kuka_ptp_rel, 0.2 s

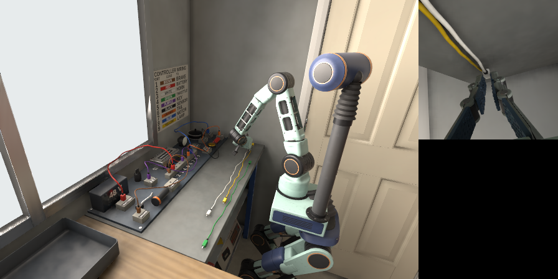R joints 27 18 10 135 -84 56 -32, 329 -327 38, -6 -81 -58, 100 -9 1, 12. Torso joints 230. Base. Camera 47 1017 678, 35 -85 -40, -92 -39 3

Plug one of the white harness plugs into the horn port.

PTP_REL {A1 0.71, A2 -4.28, A3 1.21, A4 -5.05, A5 13.00, A6 1.14, A7 -9.63}
GRIP(0.0)
